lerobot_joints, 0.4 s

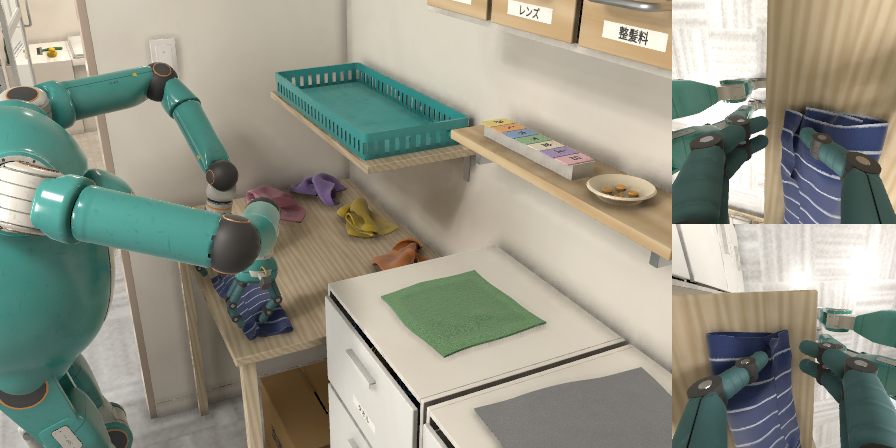R joints 73 46 -80 98 85 -80 -113, 388 -130 43, -18 -2 -98, -98 0 18, 34, tips 0 -26 145, 12 25 147, -12 25 146. L joints 95 44 -109 103 -81 57 71, 367 119 43, -19 0 -98, 98 1 -19, 34, tips 0 26 145, 12 -25 147, -12 -25 147. Torso joints 485. Base. Camera 87 -1371 868, 34 84 -43, 92 -39 -3
{"right_j1.pos": 73.5, "right_j2.pos": 45.5, "right_j3.pos": -79.9, "right_j4.pos": 98.4, "right_j5.pos": 85.0, "right_j6.pos": -80.2, "right_j7.pos": -112.5, "right_grip.pos": 27, "right_thumb_x.pos": 0.0, "right_thumb_y.pos": -26.3, "right_thumb_z.pos": 145.5, "right_index_x.pos": 11.5, "right_index_y.pos": 24.8, "right_index_z.pos": 146.6, "right_middle_x.pos": -11.5, "right_middle_y.pos": 24.6, "right_middle_z.pos": 146.3, "left_j1.pos": 94.5, "left_j2.pos": 44.1, "left_j3.pos": -108.9, "left_j4.pos": 102.5, "left_j5.pos": -80.6, "left_j6.pos": 57.3, "left_j7.pos": 71.1, "left_grip.pos": 27, "left_thumb_x.pos": 0.0, "left_thumb_y.pos": 26.1, "left_thumb_z.pos": 145.3, "left_index_x.pos": 11.5, "left_index_y.pos": -25.1, "left_index_z.pos": 146.6, "left_middle_x.pos": -11.5, "left_middle_y.pos": -24.9, "left_middle_z.pos": 146.7, "t1.pos": 484.8, "forward.pos": 0.0, "left.pos": 0.0, "turn_left.pos": 0.0}

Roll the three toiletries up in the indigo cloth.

{"right_j1.pos": 71.9, "right_j2.pos": 44.6, "right_j3.pos": -80.8, "right_j4.pos": 97.3, "right_j5.pos": 83.1, "right_j6.pos": -78.7, "right_j7.pos": -112.7, "right_grip.pos": 24, "right_thumb_x.pos": 0.0, "right_thumb_y.pos": -22.3, "right_thumb_z.pos": 144.5, "right_index_x.pos": 11.5, "right_index_y.pos": 21.8, "right_index_z.pos": 145.6, "right_middle_x.pos": -11.5, "right_middle_y.pos": 21.6, "right_middle_z.pos": 145.3, "left_j1.pos": 92.7, "left_j2.pos": 42.8, "left_j3.pos": -109.7, "left_j4.pos": 101.3, "left_j5.pos": -82.4, "left_j6.pos": 55.9, "left_j7.pos": 71.7, "left_grip.pos": 24, "left_thumb_x.pos": 0.0, "left_thumb_y.pos": 22.1, "left_thumb_z.pos": 144.3, "left_index_x.pos": 11.5, "left_index_y.pos": -22.1, "left_index_z.pos": 145.6, "left_middle_x.pos": -11.5, "left_middle_y.pos": -21.9, "left_middle_z.pos": 145.7, "t1.pos": 484.8, "forward.pos": 0.0, "left.pos": 0.2, "turn_left.pos": 0.0}
